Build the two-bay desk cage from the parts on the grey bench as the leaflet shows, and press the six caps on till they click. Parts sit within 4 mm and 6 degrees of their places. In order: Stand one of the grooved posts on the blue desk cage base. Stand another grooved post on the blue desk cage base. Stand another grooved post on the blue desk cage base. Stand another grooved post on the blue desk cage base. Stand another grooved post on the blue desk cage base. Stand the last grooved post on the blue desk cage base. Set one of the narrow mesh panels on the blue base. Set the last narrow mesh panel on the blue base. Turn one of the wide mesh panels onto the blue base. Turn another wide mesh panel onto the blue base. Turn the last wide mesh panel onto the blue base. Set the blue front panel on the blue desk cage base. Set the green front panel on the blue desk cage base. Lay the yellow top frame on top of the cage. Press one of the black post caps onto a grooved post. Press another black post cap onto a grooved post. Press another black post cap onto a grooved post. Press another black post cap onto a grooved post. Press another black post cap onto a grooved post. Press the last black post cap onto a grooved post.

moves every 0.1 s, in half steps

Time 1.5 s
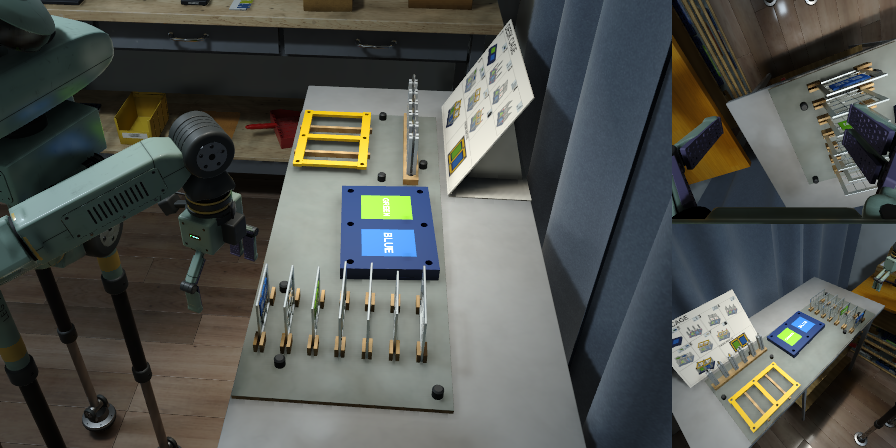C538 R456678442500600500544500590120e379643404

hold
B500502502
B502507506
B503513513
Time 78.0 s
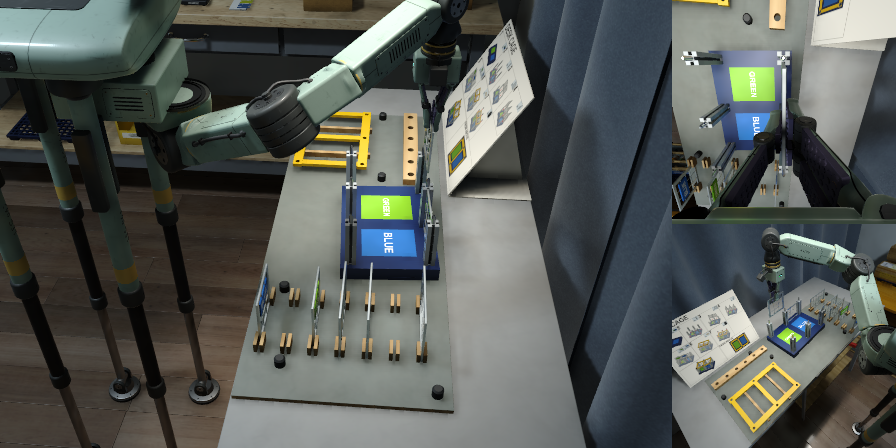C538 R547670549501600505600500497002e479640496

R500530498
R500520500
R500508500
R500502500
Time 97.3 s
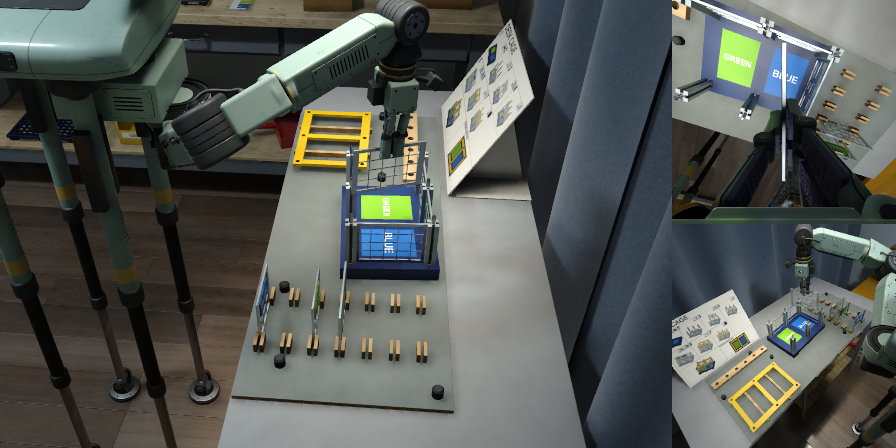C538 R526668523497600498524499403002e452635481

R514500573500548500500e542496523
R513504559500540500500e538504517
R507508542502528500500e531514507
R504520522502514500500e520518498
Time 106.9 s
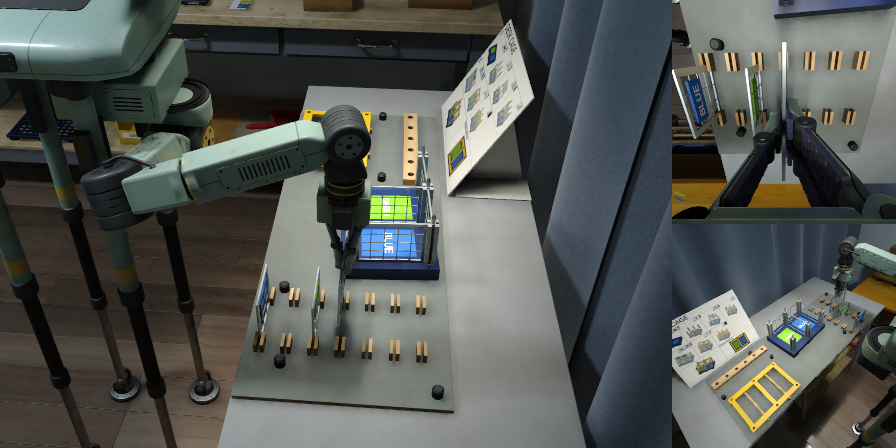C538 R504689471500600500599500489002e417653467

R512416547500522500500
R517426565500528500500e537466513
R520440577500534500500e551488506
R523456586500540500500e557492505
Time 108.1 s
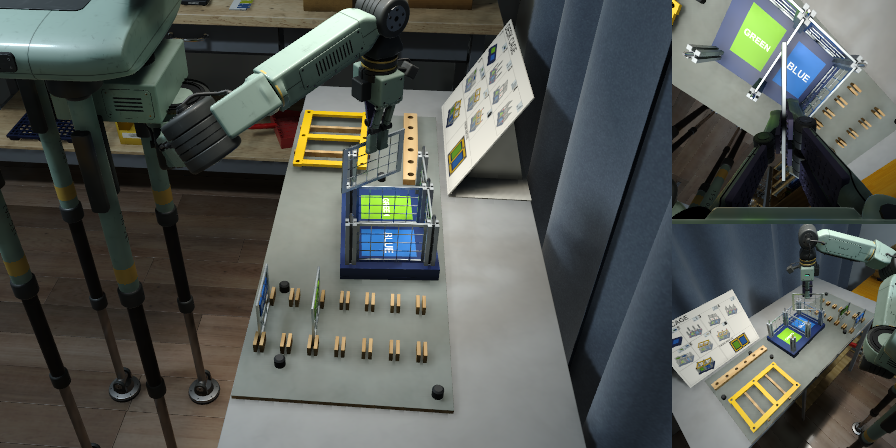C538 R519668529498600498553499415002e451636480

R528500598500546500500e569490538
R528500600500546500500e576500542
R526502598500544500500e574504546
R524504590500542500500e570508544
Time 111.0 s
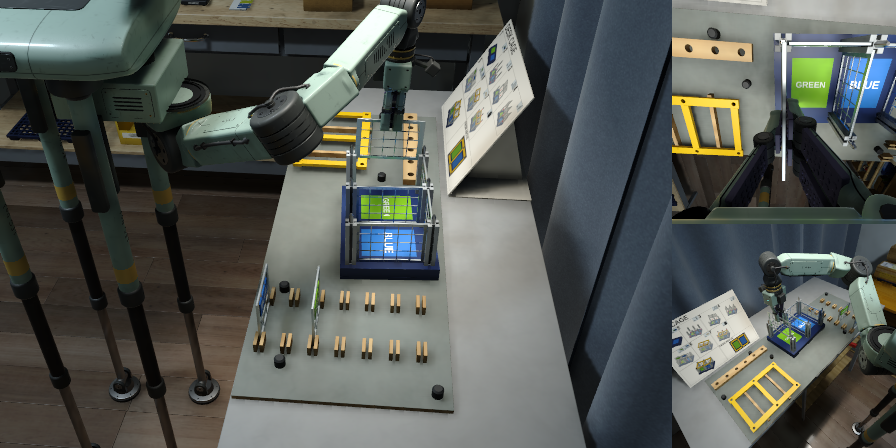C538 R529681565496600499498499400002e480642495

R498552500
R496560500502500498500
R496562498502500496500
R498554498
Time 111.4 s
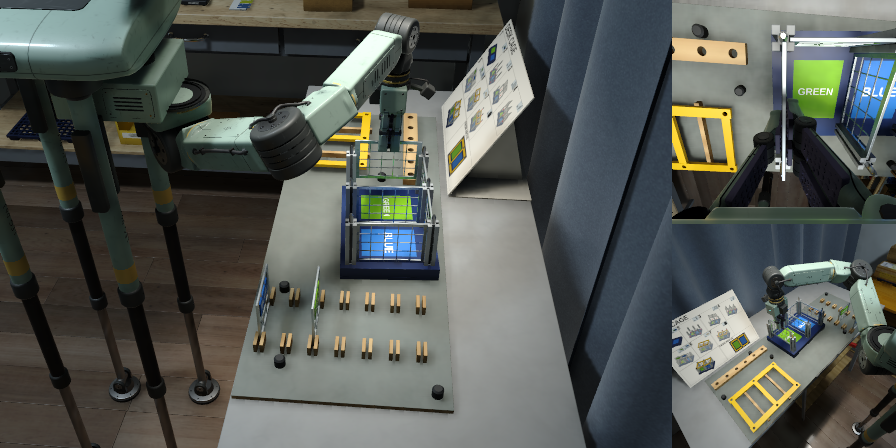C538 R529695565499600500498500400002e480648492

R498544500500500498500
R498534500
R498522500
R500514500500500500517
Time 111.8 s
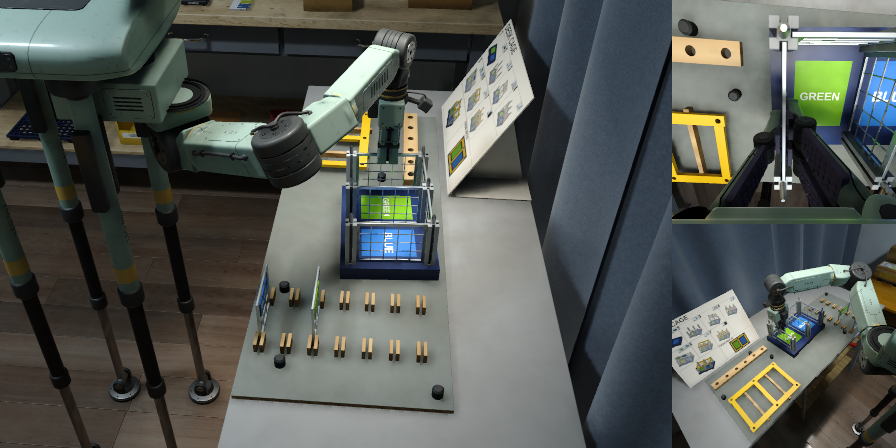C538 R528701565499600500498500400002e480651490

hold
hold
hold
hold
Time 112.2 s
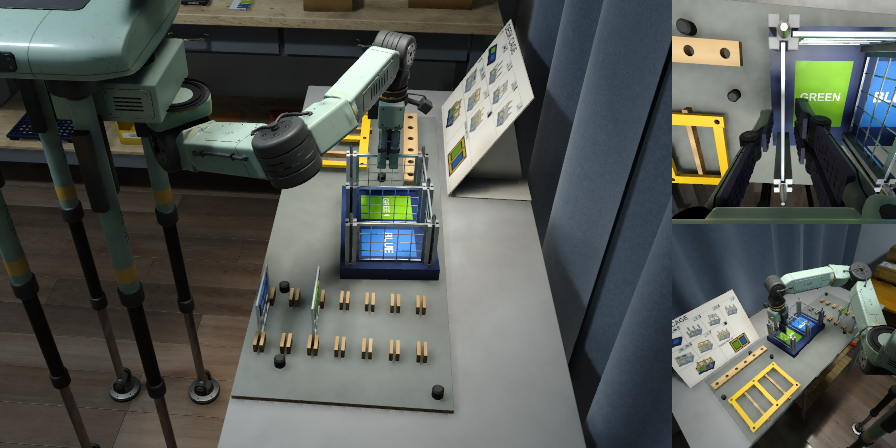C538 R528702565499600499498499400023e480651490

hold
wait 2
R498486500
R498468496
R491450485500494498500
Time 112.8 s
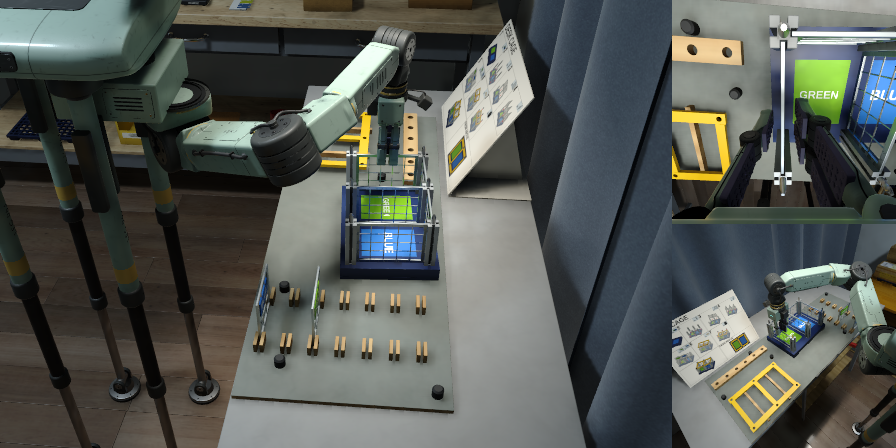C538 R528698565499600499498499400023e480649490

R481438469500486498500
R466442449500476500500
R456456433500468502500
R449474422500464502500e443530447
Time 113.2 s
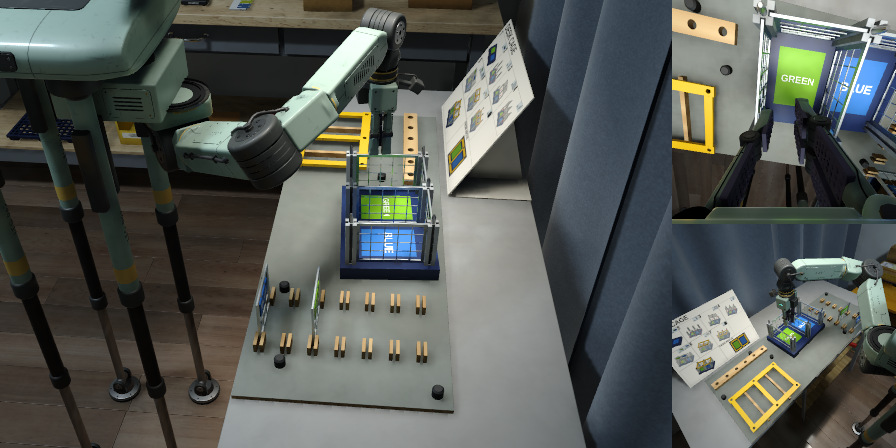C538 R521686555500600500515500401023e470648484

R445488414500460500500e425524444
R445498414500460502500e409508449
R445504416498460502500e400500456
R445512416498460502500e392502461
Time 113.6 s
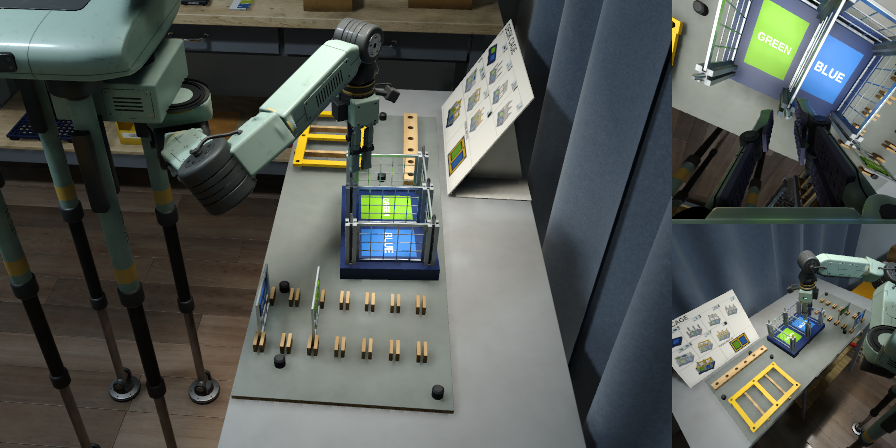C538 R509685536501600500544500410023e451651472

R443514414500460502500e393508469
R443514412500460502500e386504477
R445514416498462500500e385498490
R445514414498460500500e387504495
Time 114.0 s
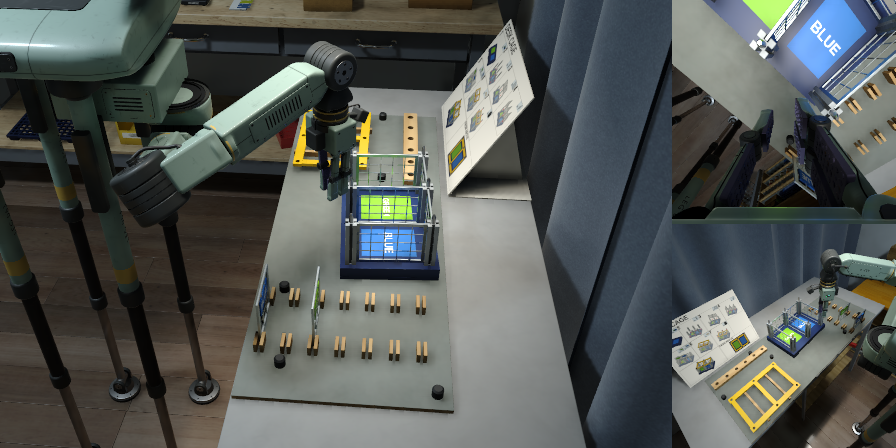C538 R497688517501600500568499427023e425652467

R445514414500460502500e394512499
R447514416500460502500e399502510
R445514416498460500500e397498521
R443516414498460500500e404502524
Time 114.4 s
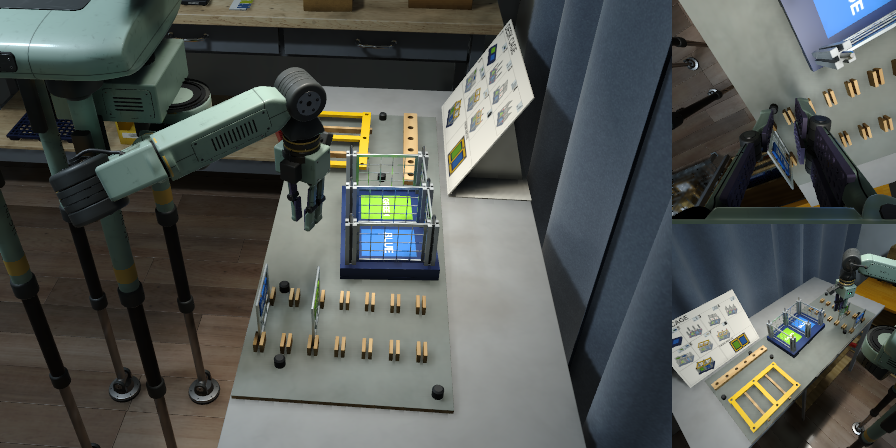C538 R484691498501600500587499451023e402654469

R445520414500460502500e416508523
R447524418500462502500e424506526
R449528422498464500500e434506528
R456536431498468500500e447520518
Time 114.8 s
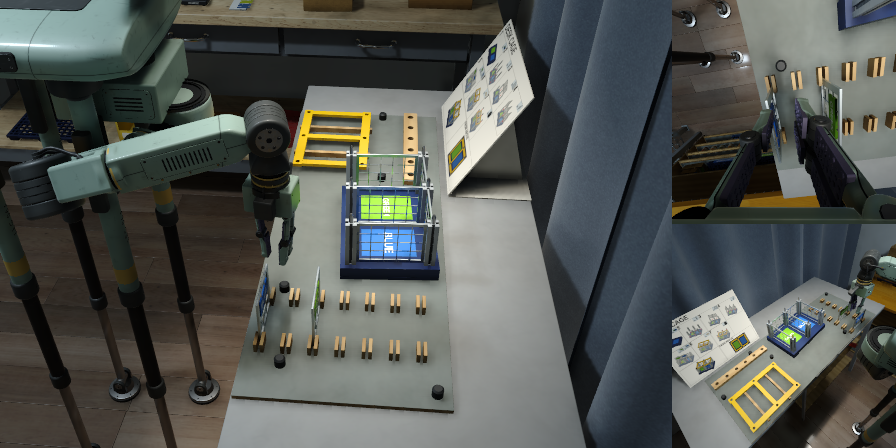C538 R472697480500600501598500478023e384656474

R466540449500474500500e468540505
R481546469500484500500e484550495
R493544489498494500500e495544492
R500534496
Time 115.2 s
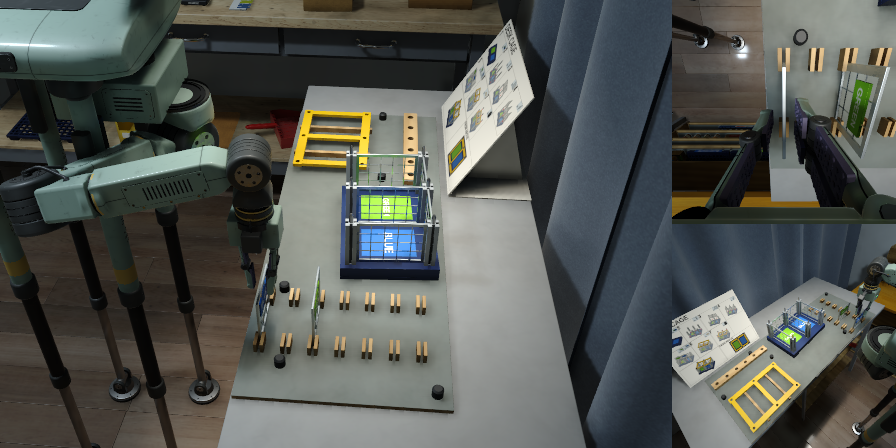C538 R467706472501600501600500491023e379666474

R500520500
R500510502
hold
hold
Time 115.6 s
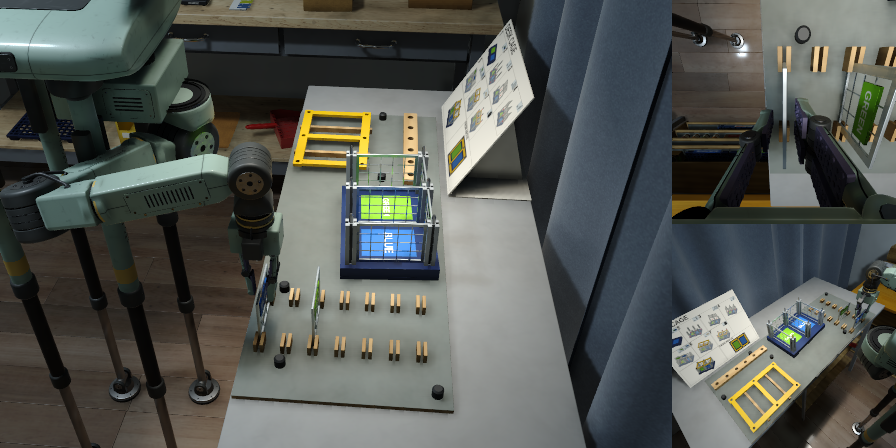C538 R467709472500600500600500491023e379668474

hold
R500500500500500500477
R500502500
hold
hold
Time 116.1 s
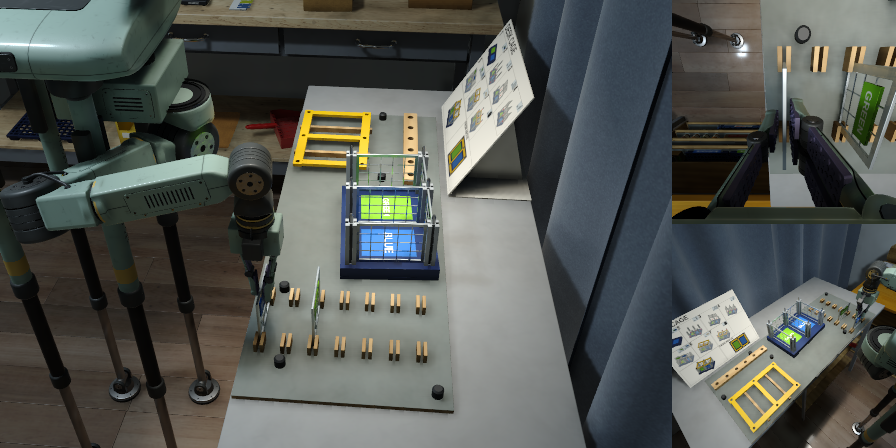C538 R467709472500600500600500491008e379668474

hold
hold
hold
hold
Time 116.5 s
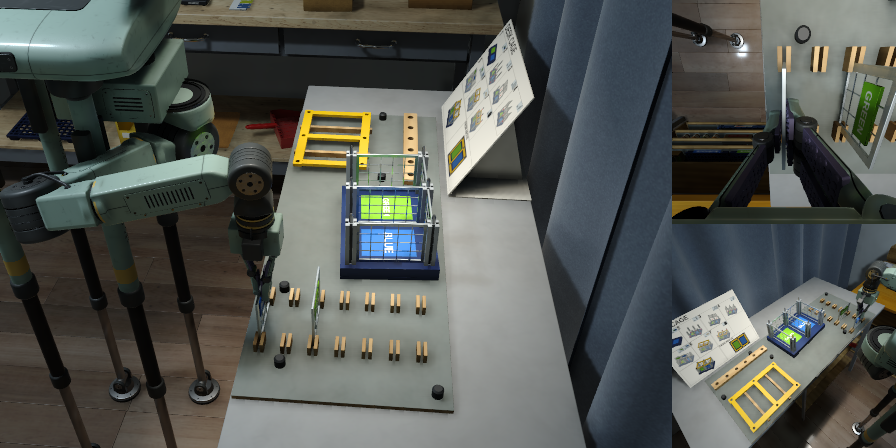C538 R467709472500600500600500491003e379668474

R500486500
R500472500
R500466498
R500468500e503466508
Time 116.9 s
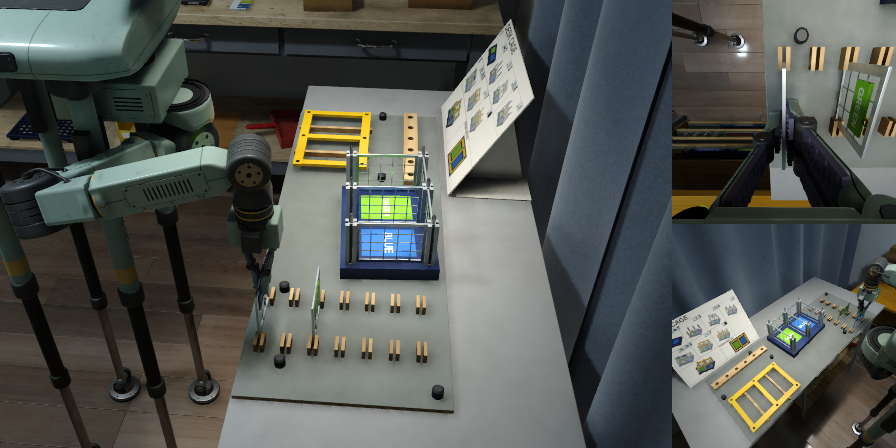C538 R467704472500600500600500491003e379665474

R500480500e501470508
R500492500e500486504
hold
hold
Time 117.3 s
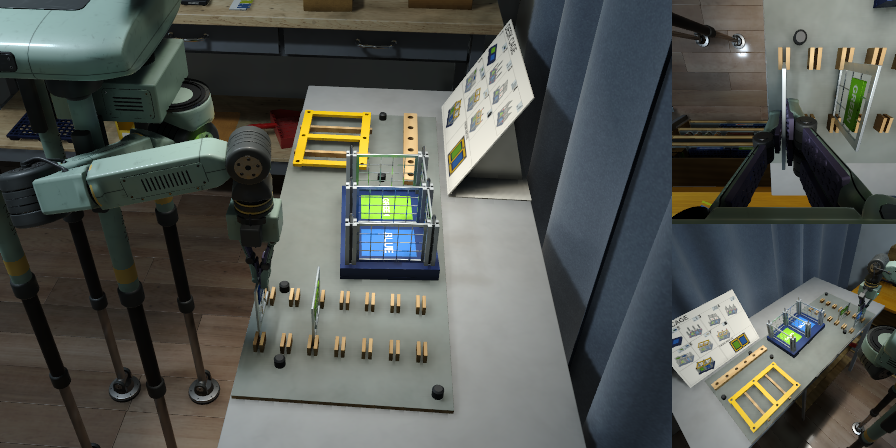C538 R467702472500600500600500491003e379661475

R502484502
R507464507e510474503
R520446524500498500500e523448506
R536436541e538440503
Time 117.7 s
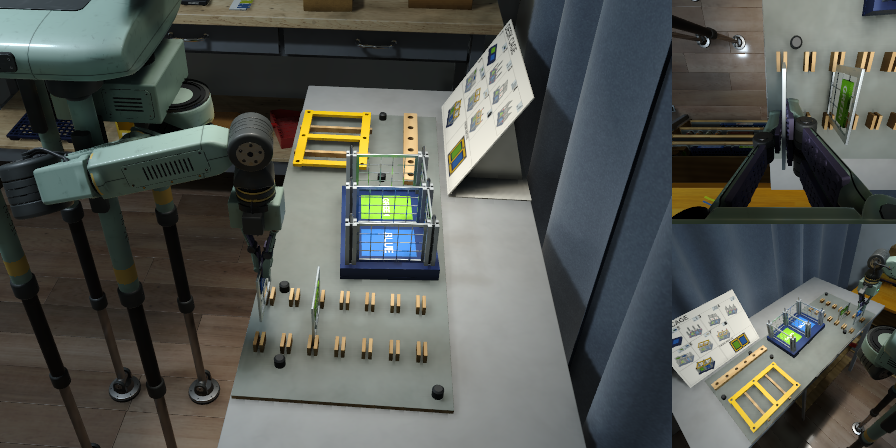C538 R469695475500600500600500492003e381655476

R549436556502498500500e556450493
R556444566504498500500e569472482
R562448573504498500500e580478477
R562456575504496500500e587484479
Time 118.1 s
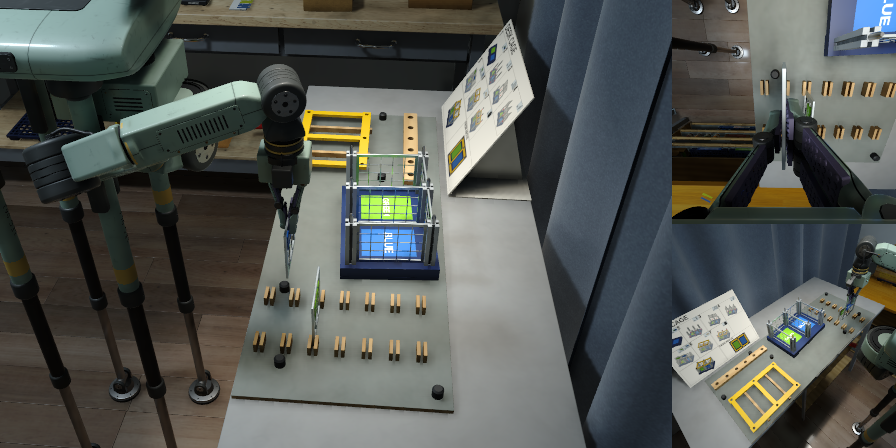C538 R481681489500600502600500493003e396647473

R562462575e595492480
R565464577502498500500e603496483
R567464579502496500500e607496489
R562468573e602492500
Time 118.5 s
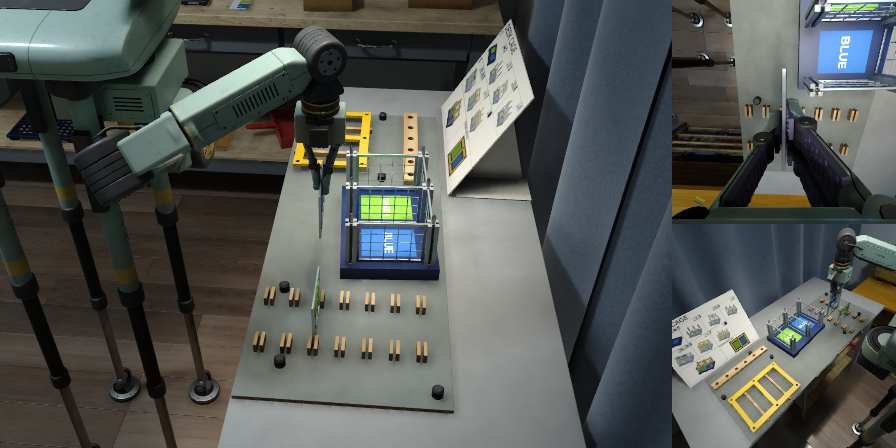C538 R494674503500600503600500495003e419645470

R556472566504498498500e591494504
R547480554504498498500e569490510
R536490541
R524500528
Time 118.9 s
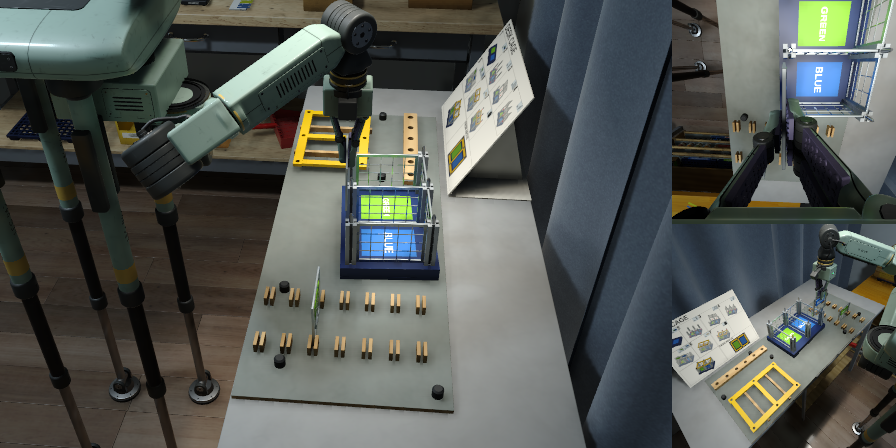C538 R505669517500600505600500497003e435642472

R513516515
R504530504
R500530500
R498522500
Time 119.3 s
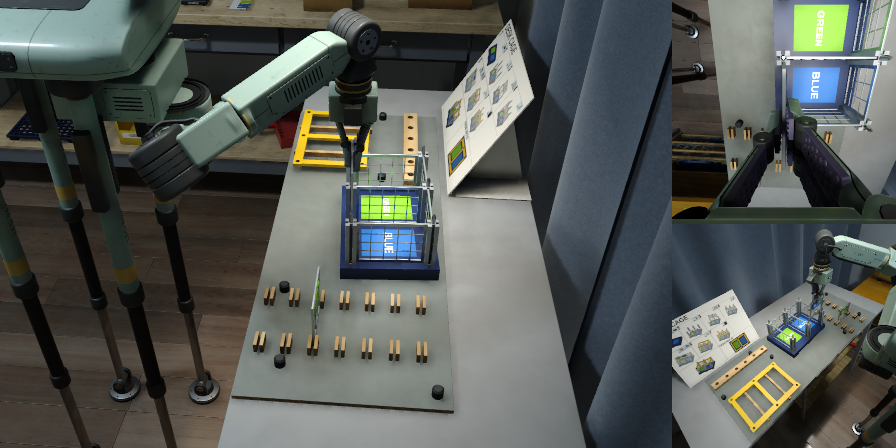C538 R508674520501600505600500497003e436644471

R498510500500498500500
hold
hold
R500500500
R502504500
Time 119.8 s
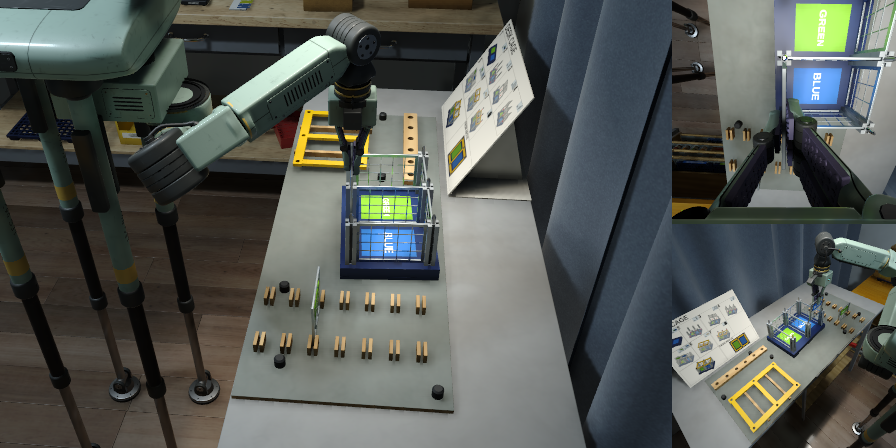C538 R508675520501600505600500498003e436645471

R502508502500502500500
R500508500
R500508496
R500508496
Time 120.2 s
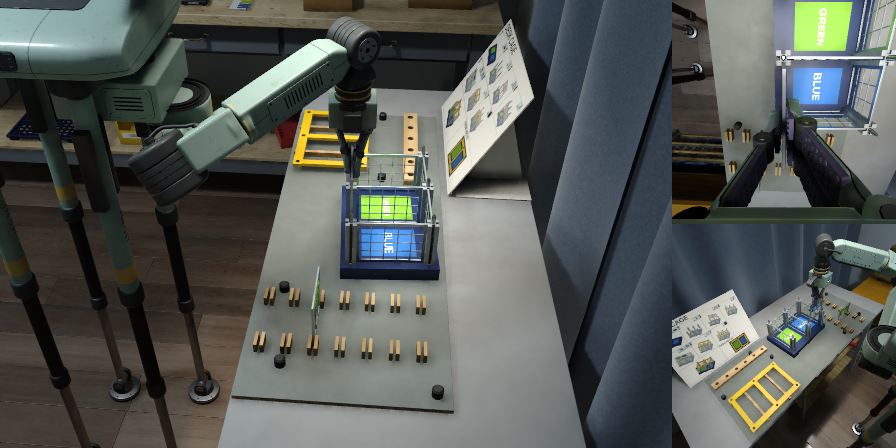C538 R508677520501600505600499497003e436646471

R500510496
R500510498
R500508500
R500504502
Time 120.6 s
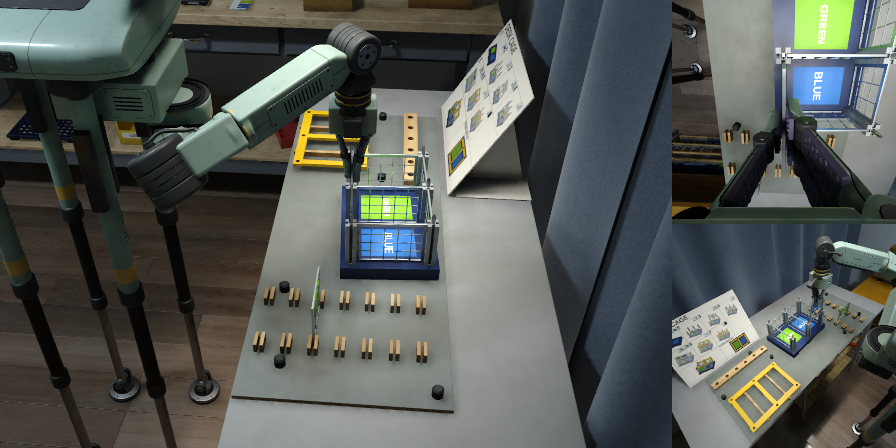C538 R508679519501600505600500497003e436647470

hold
hold
R500500500
R500502500
R500516500
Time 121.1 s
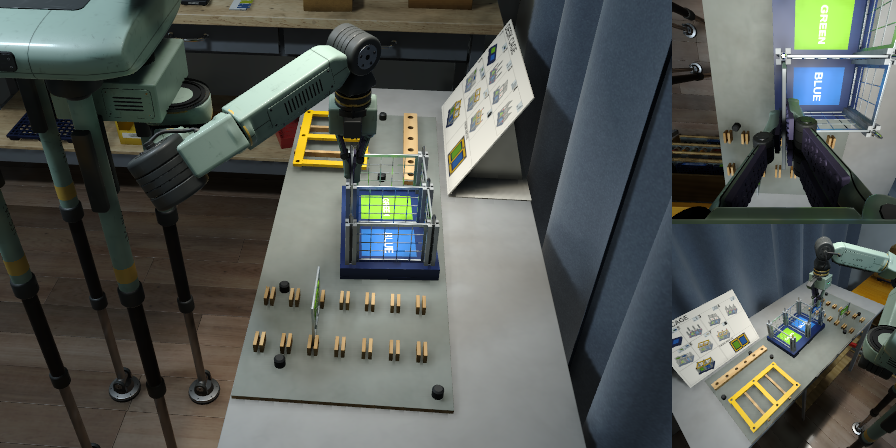C538 R508679520501600505600500497003e436647470

R500532502498500500500
R500550504
R498562504496498500500
R498564502
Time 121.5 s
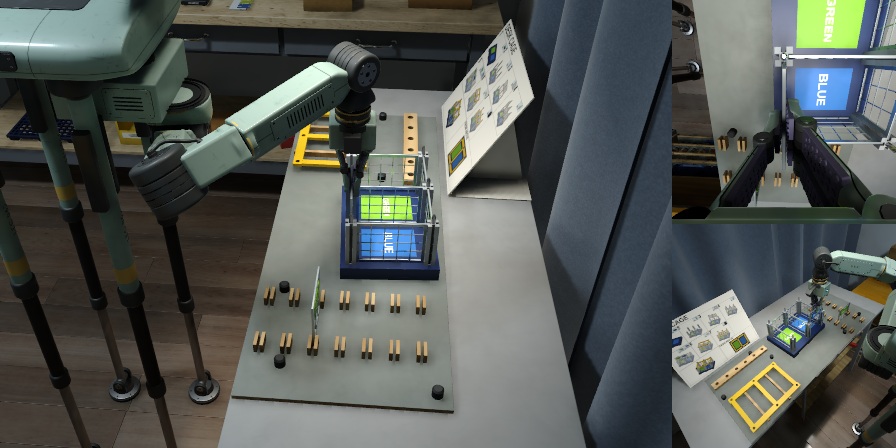C538 R508688520500600504600500497003e436651468

R500554504498500500500
R500544504498500500500e500510496
R500534502
R500522502498500498500
